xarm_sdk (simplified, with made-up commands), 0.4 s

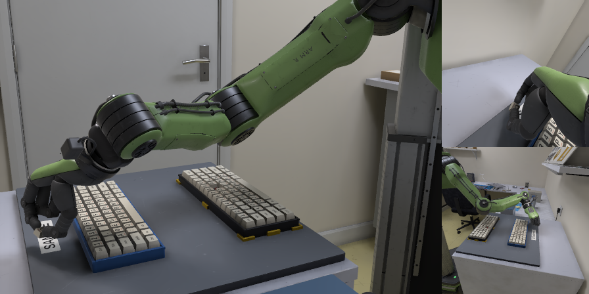R 468 -620 48, 22 -20 -95, -35 -93 11, 4, tips 17 32 107, 19 59 108, 6 43 68, -10 41 61. Base. Camera 995 -184 364, -92 -28 -28, -30 95 1
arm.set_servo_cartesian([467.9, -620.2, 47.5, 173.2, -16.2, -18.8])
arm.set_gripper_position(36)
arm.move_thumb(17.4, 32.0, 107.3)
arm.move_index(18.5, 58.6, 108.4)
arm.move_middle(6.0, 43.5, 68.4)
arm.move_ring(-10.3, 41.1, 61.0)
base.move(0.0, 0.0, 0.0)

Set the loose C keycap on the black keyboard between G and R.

arm.set_servo_cartesian([482.9, -608.2, 51.3, 166.4, -18.1, -0.5])
arm.set_gripper_position(0)
arm.move_thumb(17.3, 34.2, 105.8)
arm.move_index(18.8, 55.6, 106.9)
arm.move_middle(5.9, 43.5, 68.9)
arm.move_ring(-10.3, 41.3, 61.2)
